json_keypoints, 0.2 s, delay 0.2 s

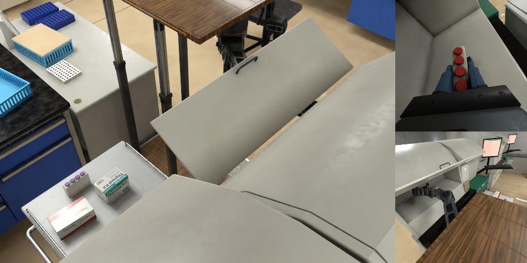R 1000 -366 309, 16 -86 -48, -95 0 -32, 36. Camera 1389 -1281 1492, -49 48 -73, 70 71 -1
{"arm": {"points": [980.4, -262.8, 366.4, 1026.6, -366.4, 318.2, 973.7, -366.4, 300.1]}}

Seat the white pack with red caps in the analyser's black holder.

{"arm": {"points": [993.0, -262.3, 360.0, 1017.4, -365.8, 303.5, 997.0, -365.9, 298.7]}}
